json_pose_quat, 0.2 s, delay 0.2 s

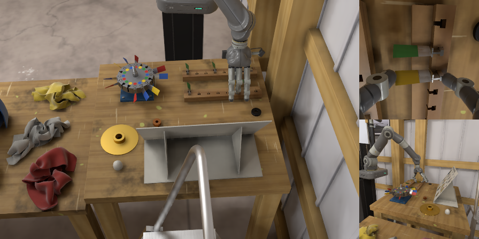R 556 269 48, 19 1 -98, 98 10 19, 68, tips 0 -46 175, 30 97 176, 0 45 178, -30 97 175. Base. Camera 1717 162 1217, -63 -7 -77, -8 100 -3
{"arm": {"position": [0.556, 0.269, 0.048], "rotation": [0.067, 0.667, 0.740, 0.065], "gripper": 0.068, "thumb": [0.000, -0.046, 0.175], "index": [0.030, 0.097, 0.176], "middle": [0.000, 0.045, 0.178], "ring": [-0.030, 0.097, 0.175]}, "base": [0.000, 0.000, 0.000]}

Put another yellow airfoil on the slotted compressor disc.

{"arm": {"position": [0.558, 0.263, 0.082], "rotation": [0.069, 0.685, 0.722, 0.063], "gripper": 0.053, "thumb": [0.000, -0.036, 0.174], "index": [0.030, 0.094, 0.176], "middle": [0.000, 0.026, 0.174], "ring": [-0.030, 0.094, 0.176]}}
